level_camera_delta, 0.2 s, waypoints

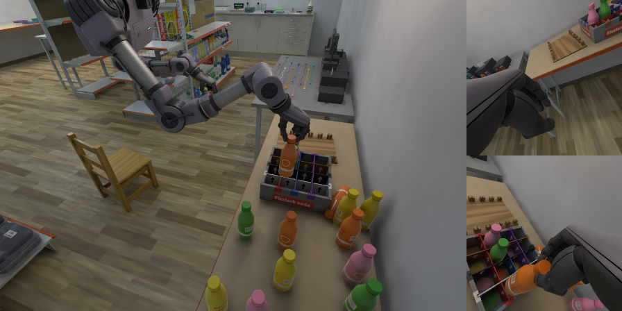R 186 423 626, 0 100 0, 98 0 20, 21, tips 14 28 124, 22 64 125, 5 66 125, -12 43 56, -28 39 51. L -149 531 1214, 5 99 -11, -100 5 3, 20, tips 15 -29 124, 22 -64 125, 5 -65 125, -11 -41 66, -27 -38 60. Base. Camera 1496, -1 62 78, 100 2 0

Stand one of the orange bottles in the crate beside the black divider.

R524503539500500500485t504530488i499485494m500485493r500499500l500500500 L500500500500500500500t500500500i500499500m500500500r500500500l500500500 B500500501
